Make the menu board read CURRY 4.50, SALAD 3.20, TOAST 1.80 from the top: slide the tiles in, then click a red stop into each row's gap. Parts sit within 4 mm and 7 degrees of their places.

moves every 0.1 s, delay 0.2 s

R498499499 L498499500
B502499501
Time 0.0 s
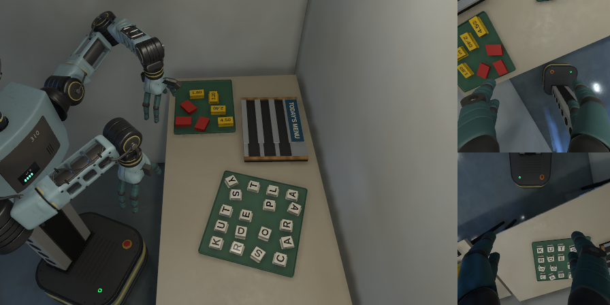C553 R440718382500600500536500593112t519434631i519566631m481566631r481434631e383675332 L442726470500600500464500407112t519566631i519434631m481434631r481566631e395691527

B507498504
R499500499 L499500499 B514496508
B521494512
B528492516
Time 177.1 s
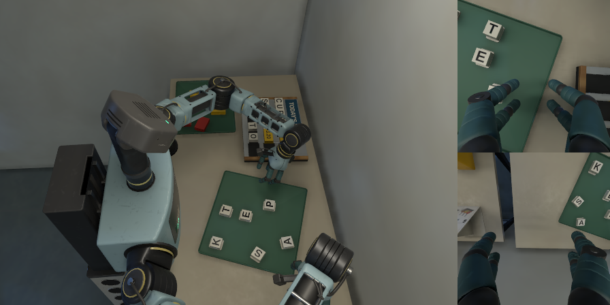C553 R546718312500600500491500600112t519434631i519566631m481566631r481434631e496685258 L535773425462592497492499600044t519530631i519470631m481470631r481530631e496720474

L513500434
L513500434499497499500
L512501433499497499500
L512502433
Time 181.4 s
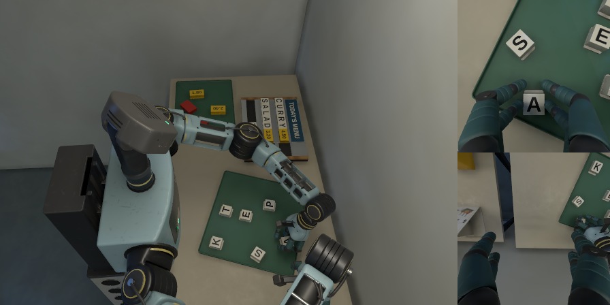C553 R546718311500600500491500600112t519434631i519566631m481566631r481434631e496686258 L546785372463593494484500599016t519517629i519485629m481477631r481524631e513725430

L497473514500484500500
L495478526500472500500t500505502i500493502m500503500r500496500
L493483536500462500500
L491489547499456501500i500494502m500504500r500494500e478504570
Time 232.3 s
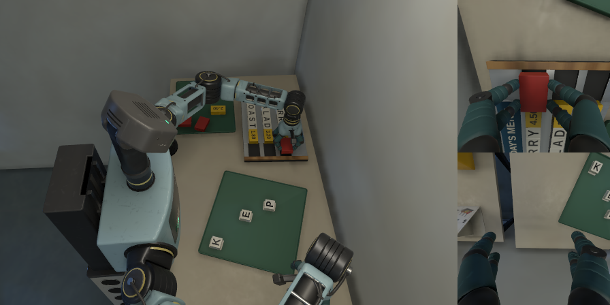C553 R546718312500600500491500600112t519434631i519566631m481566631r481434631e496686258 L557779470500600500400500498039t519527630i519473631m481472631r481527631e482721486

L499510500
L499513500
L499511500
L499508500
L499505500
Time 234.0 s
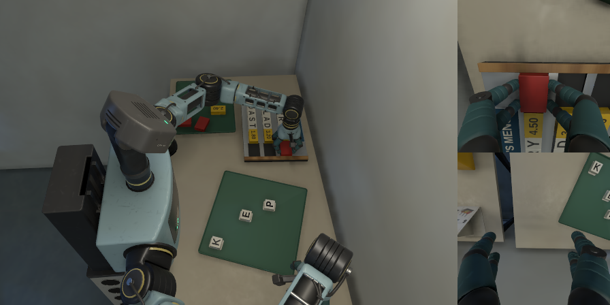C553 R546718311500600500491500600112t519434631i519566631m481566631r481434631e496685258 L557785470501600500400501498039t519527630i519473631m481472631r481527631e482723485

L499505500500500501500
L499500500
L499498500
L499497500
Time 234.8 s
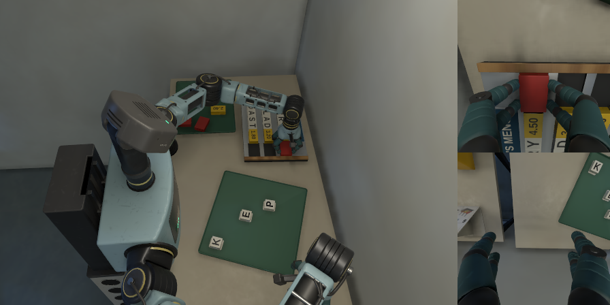C553 R546718312500600500491500600112t519434631i519566631m481566631r481434631e496686258 L557785470500600500400500498039t519527630i519473631m481473631r481527631e482723485

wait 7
Lt500489497i500518495m500518495r500482495
Lt500495499i500509498m500509498r500491498
Lt500501500i500499500m500499500r500501500
Lt500502500i500498500m500498500r500502500
L499499500t500502500i500498500m500498500r500502500
hold
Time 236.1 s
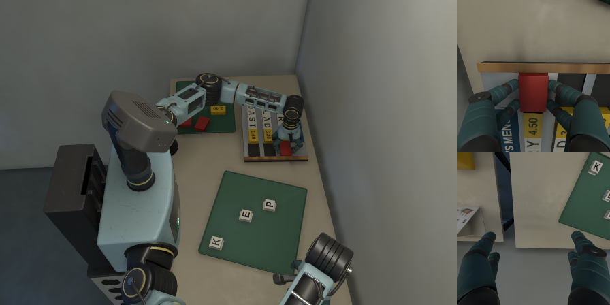C553 R546718312500600500491500600112t519434631i519566631m481566631r481434631e496686258 L557785470500600500400500498043t519529630i519470631m481470631r481529631e481723485

Lr500501500
L499493500
L499483500
L496475502500498500500
L490474503500494500500t500501500r500501500
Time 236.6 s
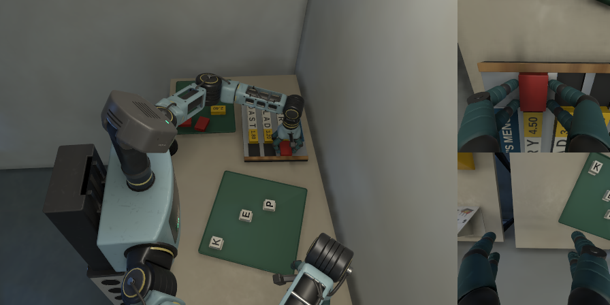C553 R546718312500600500491500600112t519434631i519566631m481566631r481434631e496686258 L557783470500600500400500498044t519529630i519469631m481469631r481530631e481722485

L480477507500488500500
L468483511500482500500r500501500
L457488516500478500500i500499500
L447492520500476501500t500501500r500501500
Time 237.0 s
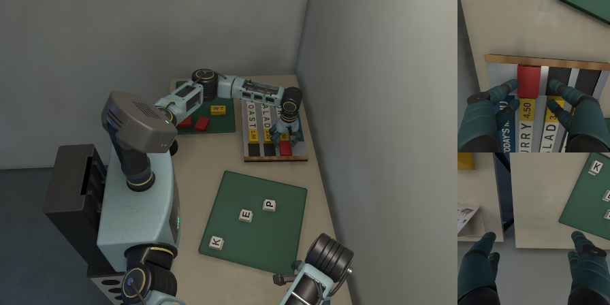C553 R546718312500600500491500600112t519434631i519566631m481566631r481434631e496686258 L551775472500600500401500486045t519530630i519469631m481469631r481530631e476719489

L441496522499476501500t500501501
L438498523499476501500
L437499523499476501500
L437499522500475501500
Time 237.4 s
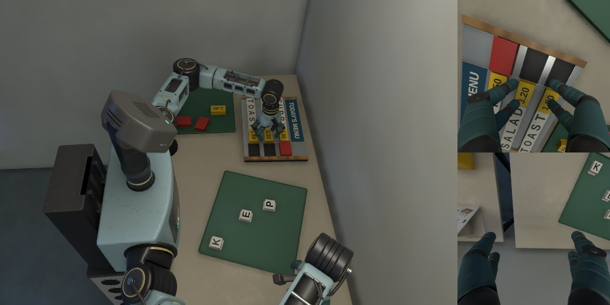C553 R546718312500600500491500600112t519434631i519566631m481566631r481434631e496686258 L530773480501600500410501456047t519531631i519469631m481469631r481531631e458712496

L437500522500475501500
L437500522499475501500e445463493
L437500523499476501500e445466488
L437499523499476501500
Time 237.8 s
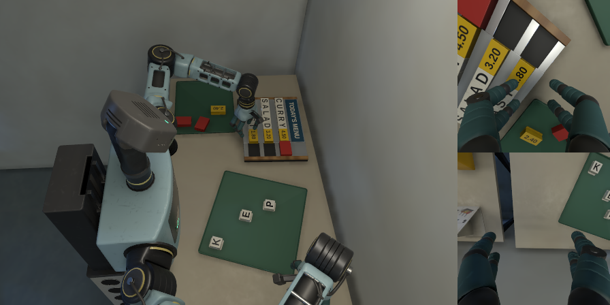C553 R546718312500600500491500600112t519434631i519566631m481566631r481434631e496686258 L512773486501600501424501435047t519531631i519469631m481469631r481531631e438699496

L437499523500475501500
L437499523500475501500
L437499523500476501500
L437500522499476500500
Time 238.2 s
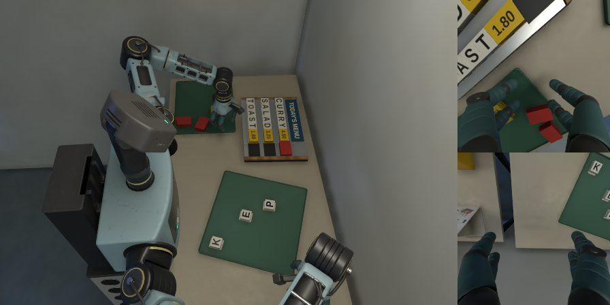C553 R546718312500600500491500600112t519434631i519566631m481566631r481434631e497685258 L491773494500600501446501416047t519531631i519469631m481469631r481531631e420688489

L438501522500476500500e463483469
L438503522500476500500
L442506520500476501500
L449509518500476501500
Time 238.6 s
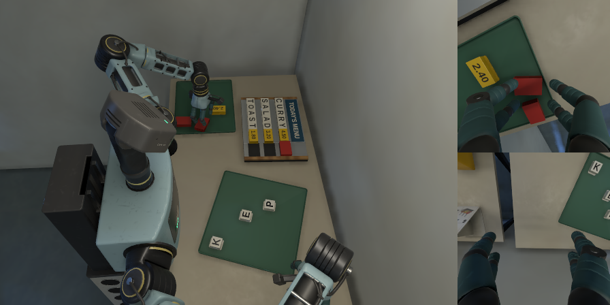C553 R546718312500600500491500600112t519434631i519566631m481566631r481434631e497686258 L467774503501600500475500403047t519531631i519469631m481469631r481531631e406681478

L460511514500479501500
L472512510500483501500
L483510506500490501500
hold
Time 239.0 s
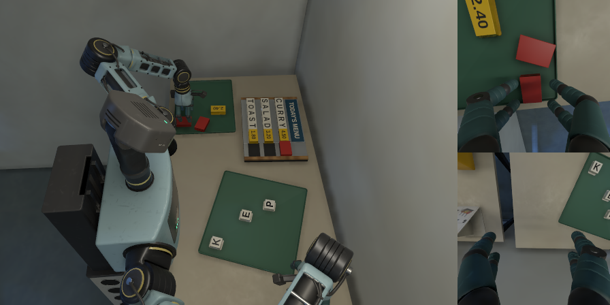C553 R546718312500600500491500600112t519434631i519566631m481566631r481434631e497686258 L454777507500600500499500400047t519531631i519469631m481469631r481531631e401679472

L496502501500498500500
hold
hold
hold
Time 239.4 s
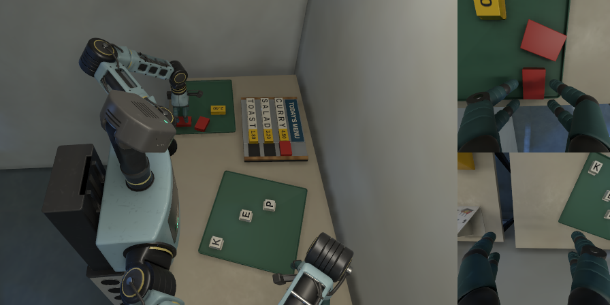C553 R546718312500600500491500600112t519434631i519566631m481566631r481434631e497686258 L452778508500600500502500400047t519531631i519469631m481469631r481531631e401679472

L500506499t500503500i500497500m500497500r500503500
L500514499
L500519499
L500520499
L499515500501501500500
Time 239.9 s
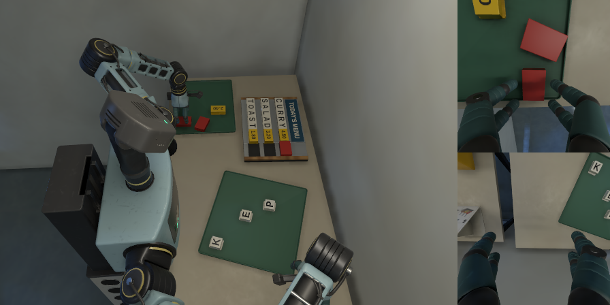C553 R546718312500600500491500600112t519434631i519566631m481566631r481434631e497686258 L453781508500600499502499400051t519534631i519467631m481467631r481533631e402680474

L499511499
hold
L499502499
hold
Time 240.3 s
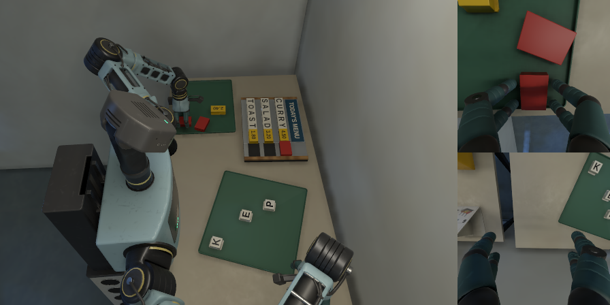C553 R546718312500600500491500600112t519434631i519566631m481566631r481434631e497686258 L453787508500600500501500400052t519534631i519466631m481467631r481533631e404682476

hold
Lt500495500i500505500m500505500r500495500
hold
Lt500495500
Lt500495500i500505500m500505500r500496500
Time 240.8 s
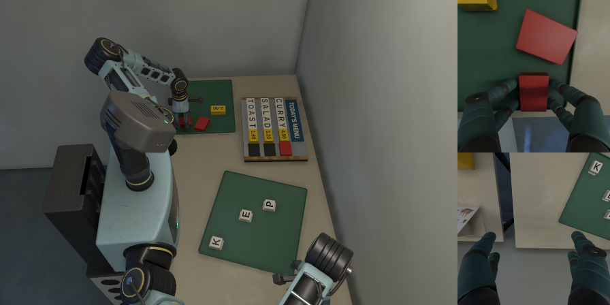C553 R546718312500600500491500600112t519434631i519566631m481566631r481434631e497686258 L453787508500600500501500400046t519531631i519469631m481469631r481531631e404682476

Lt500495500i500505500r500496500
Lt500497499m500504499
Lt500493498i500512498m500512498r500488498
Lt500488497i500519495m500519495r500481495
L499494500t500487496i500520494m500520494r500480494e496501497
L499483499e493497492
L503474498500502500500e492494489
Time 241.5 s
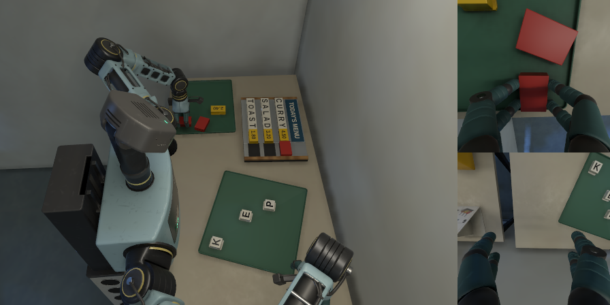C553 R546718312500600500491500600112t519434631i519566631m481566631r481434631e497685258 L453787508500600500501500400039t519527631i519472631m481472631r481527631e404682476

L509470495500507500500t500488497
L519472491500514500500
L531477485500521500500
L543483480500526500500
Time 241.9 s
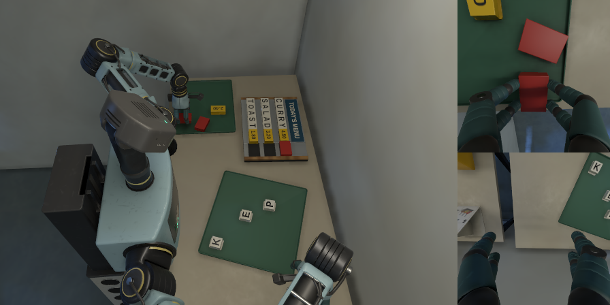C553 R546718312500600500491500600112t519434631i519566631m481566631r481434631e497686258 L455779507500600500496500400039t519527630i519472631m481472631r481527631e402680473

L554490476499529500500
L560494473499530500500
L564497471500530500500e536521534
L564499470500529499500
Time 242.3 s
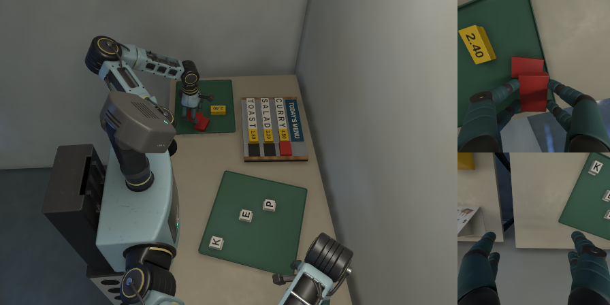C553 R546718312500600500491500600112t519434631i519566631m481566631r481434631e497686258 L470773500499600500467500406039t519527630i519472631m481472631r481527631e409681480

L564499470500529499500
L564500470500529499500
L565499470500529499500
L565500470500529499500
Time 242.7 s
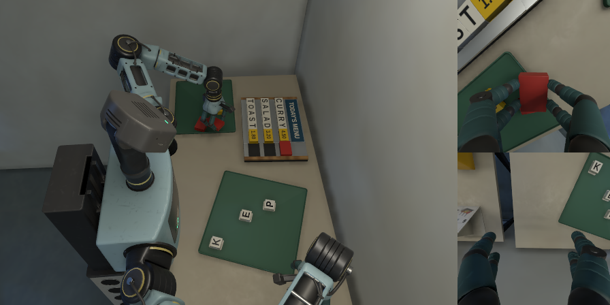C553 R546718312500600500491500600112t519434631i519566631m481566631r481434631e497685258 L492773491499600500436500423039t519527630i519472631m481472631r481527631e424690491

L564499470499529499500
L564501470500530499500
L564503470500530499500
L560506471500530499500
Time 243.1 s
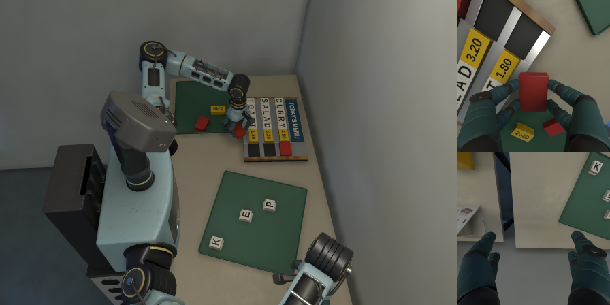C553 R546718312500600500491500600112t519434631i519566631m481566631r481434631e497685258 L517773480499600500412499453039t519527630i519472631m481472631r481527631e444704497

L553510475500529499500
L541512480501526499500
L529514486501520499500e531515489
L517512492501514499500
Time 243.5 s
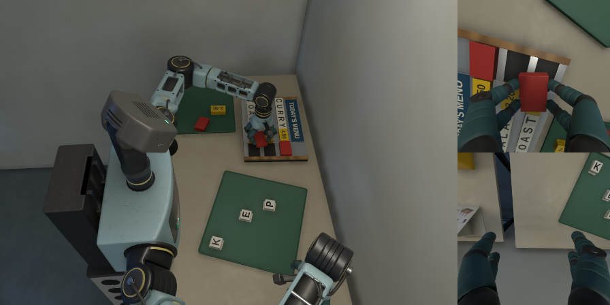C553 R546718312500600500491500600112t519434631i519566631m481566631r481434631e496686258 L535775472499600499402499482039t519527630i519472631m481472631r481527631e464716494

L508507497
hold
hold
L499499500500500499500
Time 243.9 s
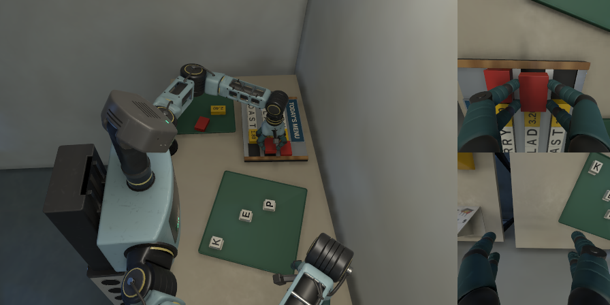C553 R546718312500600500491500600112t519434631i519566631m481566631r481434631e496685258 L541779470499600500400499498039t519527630i519472631m481472631r481527631e469718492

hold
hold
L499504499
L499509499
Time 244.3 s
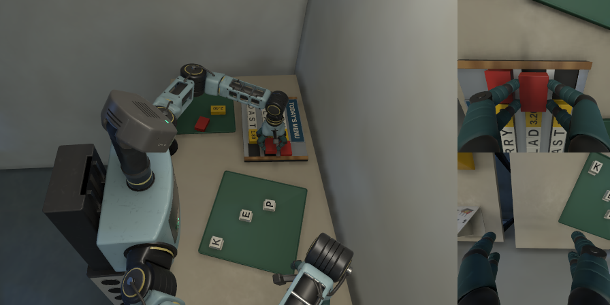C553 R546718312500600500491500600112t519434631i519566631m481566631r481434631e496685258 L541779470500600500400500498039t519527630i519472631m481472631r481527631e468718492

L499512499
L499511500
L499508500
L499505500
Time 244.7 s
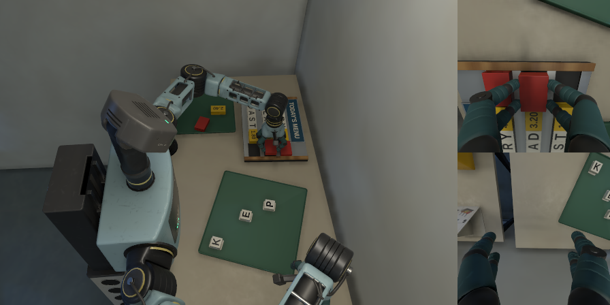C553 R546718312500600500491500600112t519434631i519566631m481566631r481434631e496685258 L542782469500600500400500498039t519527630i519472631m481472631r481527631e469719492

hold
hold
hold
L499503499
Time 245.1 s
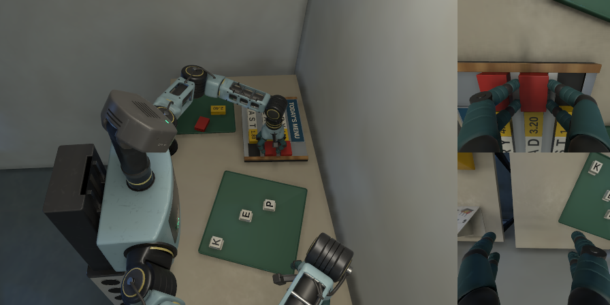C553 R546718312500600500491500600112t519434631i519566631m481566631r481434631e496685258 L541784470500600500400500498039t519527630i519472631m481472631r481527631e469720492

L499505499
L499508500
L499510500
L499510500t500489498
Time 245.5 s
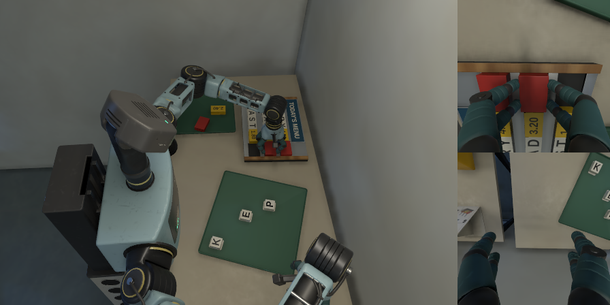C553 R546718311500600500491500600112t519434631i519566631m481566631r481434631e496685258 L541784469501600500400501498039t519527630i519472631m481473631r481527631e469720492

L499509500t500488497
L499504500
L499499500
L499497500
